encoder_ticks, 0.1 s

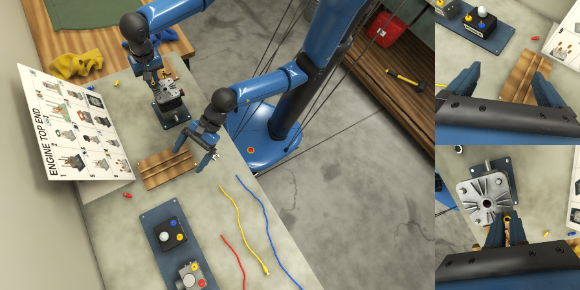R joints -38 48 45 0 -93 107, 562 165 172, 0 0 -100, 93 36 0, 13. L joints 23 -13 111 -22 -52 -152, 449 444 127, 54 55 -64, 71 -70 0, 94. Torso joints 824. Base. Camera 398 713 853, -6 -39 -92, -100 8 3
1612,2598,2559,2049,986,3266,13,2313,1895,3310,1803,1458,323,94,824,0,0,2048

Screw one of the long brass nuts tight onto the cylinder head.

1611,2598,2557,2049,988,3265,28,2314,1895,3310,1804,1458,322,94,824,0,0,2048
